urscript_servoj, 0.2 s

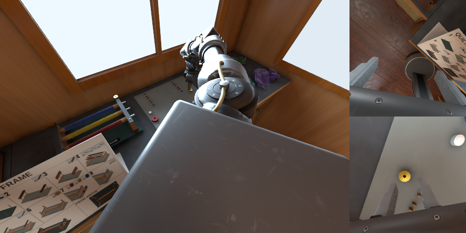R joints 75 73 -125 42 -49 31 63, 319 -805 56, 0 0 -100, -16 99 0, 40. L joints 135 33 -130 94 -76 35 142, 539 333 418, 0 0 -100, 0 -100 0, 110. Torso joints 865. Base. Head -64 53. Camera 83 -68 703, 26 -55 -80, -90 -44 0
servoj([1.3031, 1.2716, -2.1762, 0.7331, -0.8574, 0.5357, 1.1007]) # right
rq_move(162) # right
servoj([2.3504, 0.5776, -2.2691, 1.6349, -1.3219, 0.6156, 2.4765]) # left
rq_move(0) # left
set_torso([0.865])
set_base([0.000, 0.000, 0.0000])
set_head([-1.1199, 0.9193])

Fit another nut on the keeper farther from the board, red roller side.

servoj([1.2551, 1.2615, -2.1857, 0.6875, -0.8150, 0.5834, 1.0787]) # right
servoj([2.3493, 0.5772, -2.2702, 1.6327, -1.3216, 0.6155, 2.4747]) # left
